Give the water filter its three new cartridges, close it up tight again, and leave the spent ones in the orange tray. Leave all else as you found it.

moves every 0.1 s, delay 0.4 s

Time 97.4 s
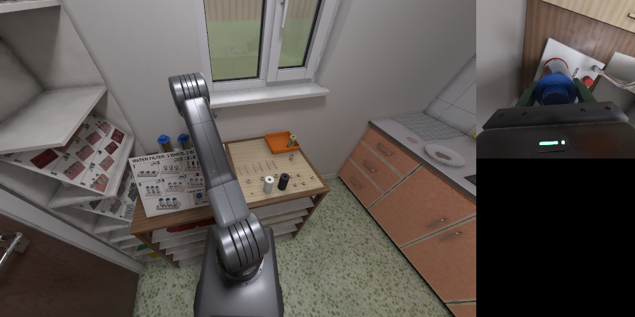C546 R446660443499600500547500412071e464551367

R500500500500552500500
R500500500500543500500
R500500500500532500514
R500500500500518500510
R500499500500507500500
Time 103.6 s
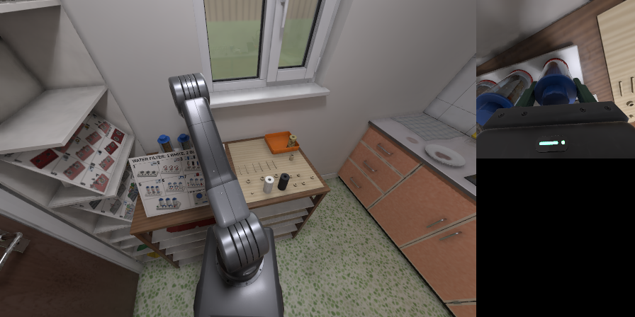C546 R446661443499600500599501483070e464551368

R500499499500510500500
hold
hold
R500499499500503500520
hold
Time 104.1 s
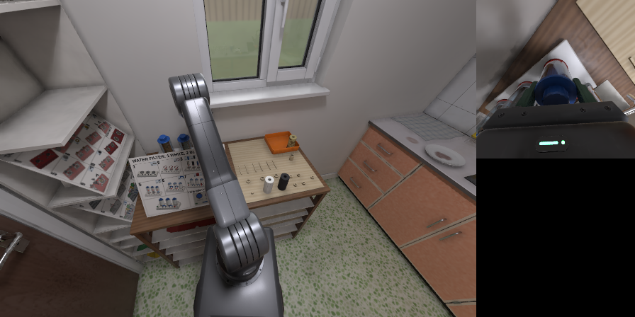C546 R446661443500600500587500451070e464551367

hold
hold
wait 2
R501498499
R501488499
R501475499500502500500
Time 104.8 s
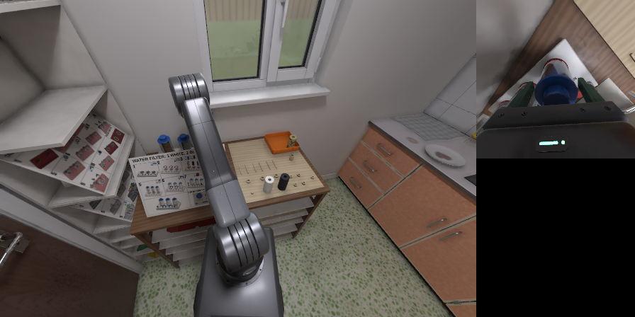C546 R446661443500600500586500449090e464551367

R501461498501509500500
R500452499501516500505
R493451498500519500500
R483458498499519500500
R471472496500519500500
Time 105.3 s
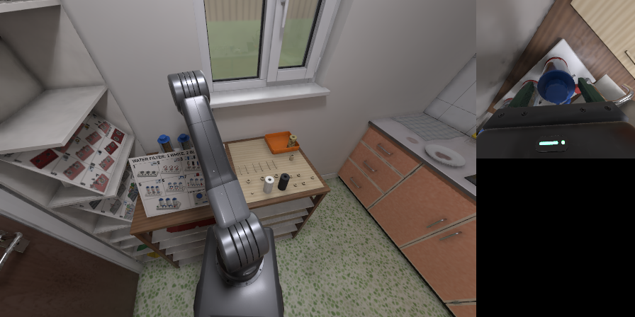C546 R446654443500600500584500446090e464549366

R462486495500519500500
R457503494500519500500
R457515495500519500500
R465517496500519501500
R476512497500518501500
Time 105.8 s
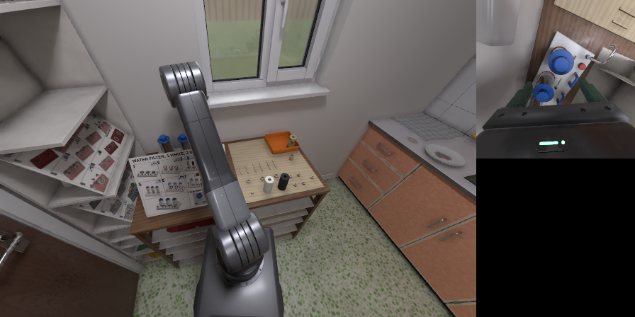C546 R434633442500600500557500418095e461542359

R489505498501511501500
hold
R501499498500500500500
hold
R501499499
